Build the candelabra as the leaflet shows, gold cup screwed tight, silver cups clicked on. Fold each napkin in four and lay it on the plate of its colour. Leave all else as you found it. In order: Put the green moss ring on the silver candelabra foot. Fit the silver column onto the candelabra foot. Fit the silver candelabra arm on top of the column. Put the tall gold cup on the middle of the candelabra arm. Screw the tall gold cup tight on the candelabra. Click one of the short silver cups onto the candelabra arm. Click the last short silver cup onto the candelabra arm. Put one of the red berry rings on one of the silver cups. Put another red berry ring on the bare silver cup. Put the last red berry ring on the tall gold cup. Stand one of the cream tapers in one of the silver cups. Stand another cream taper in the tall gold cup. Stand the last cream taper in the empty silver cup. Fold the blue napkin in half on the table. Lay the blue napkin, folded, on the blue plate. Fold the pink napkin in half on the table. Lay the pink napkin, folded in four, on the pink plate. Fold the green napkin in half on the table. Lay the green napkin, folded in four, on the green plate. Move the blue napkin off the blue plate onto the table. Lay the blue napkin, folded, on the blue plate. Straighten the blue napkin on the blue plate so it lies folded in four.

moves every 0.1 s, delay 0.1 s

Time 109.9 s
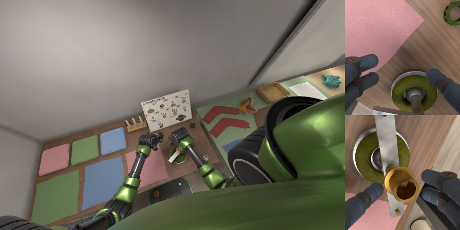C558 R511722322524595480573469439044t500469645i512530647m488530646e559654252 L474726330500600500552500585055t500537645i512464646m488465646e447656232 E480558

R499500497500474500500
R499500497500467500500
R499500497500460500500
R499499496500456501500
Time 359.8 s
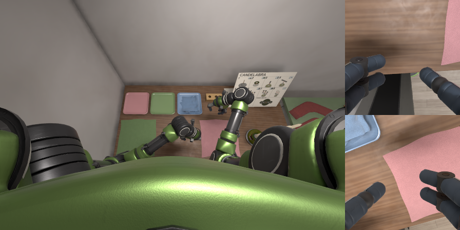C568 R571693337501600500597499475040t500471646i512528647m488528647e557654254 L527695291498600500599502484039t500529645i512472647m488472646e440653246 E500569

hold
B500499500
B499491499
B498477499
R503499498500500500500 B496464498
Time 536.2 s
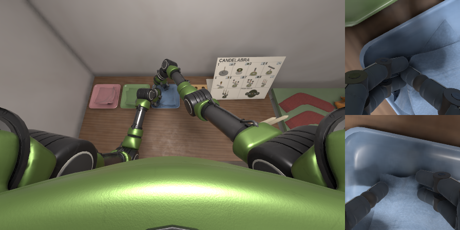C568 R478708386501600503595498531032t500475646i512523646m488524647e528623315 L472708357501600501552498585000t500507645i512498646m488499646e448653256 E500569

R501503499
hold
hold
hold
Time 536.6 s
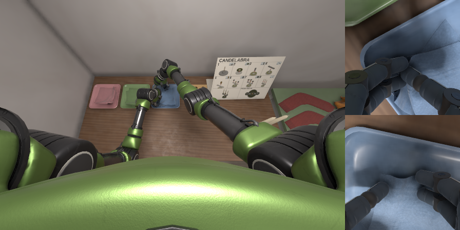C568 R478708386501600503595498531031t500475645i512523646m488524646e528622316 L472709357501600501552498585000t500507645i512498646m488499646e448653256 E500569

hold
Rt500505500i500496500m500496500
hold
Rm500496500
Rt500504500i500496500m500496500
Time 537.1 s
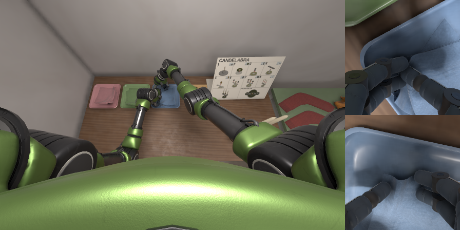C568 R478708386501600503595498531026t500479645i512521646m488522646e528622316 L472709357501600501552498585000t500507645i512498646m488499646e448653256 E500569

Rt500504500i500496500
Ri500496500m500496500
Rt500504501i500496501
Rt500503501i500496501m500497501
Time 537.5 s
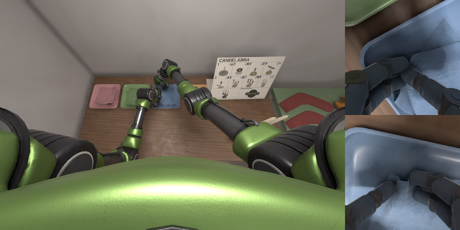C568 R478708386501600503595498531018t500483645i512517646m488518646e528622316 L472708357501600501552498585000t500507645i512498646m488499646e448653256 E500569

Rt500504501i500495500m500497501
Rt500505500i500494499m500496500
Rt500505500i500494499m500496500
Rt500505500i500495500m500496500
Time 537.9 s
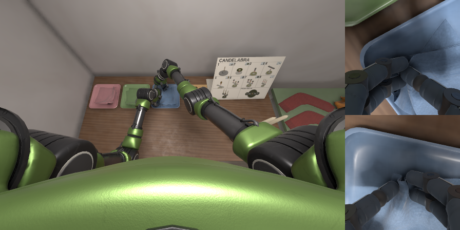C568 R478708386501600503595498531008t500488645i512512647m488514646e528622316 L472708357501600501552498585000t500507645i512498646m488499646e448653256 E500569

Rt500505500i500495500m500496500
Rt500505500i500495500m500496501
Rt500499500i500494500m500496501
Ri500493499m500495500
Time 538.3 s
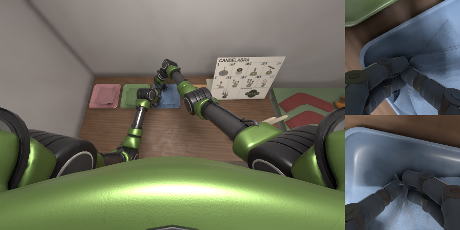C568 R478708386501600503595498531001t500492646i512509647m488511646e528622316 L472708357501600501552498585000t500507645i512498646m488499646e448653256 E500569

Ri500493499m500494500
Rm500495500
Rm500495500
Rm500495500
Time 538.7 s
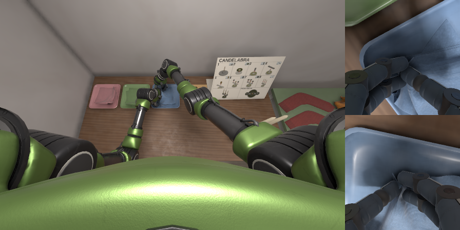C568 R478708386501600503595498531000t500490646i512503647m488506647e528622316 L472708357501600501552498585000t500507645i512498646m488499646e448653256 E500569

Rm500499500
Rt500514494i500489495m500491496
Rt500525486i500480489m500482490
Rt500533478i500473483m500476485
Rt500531479
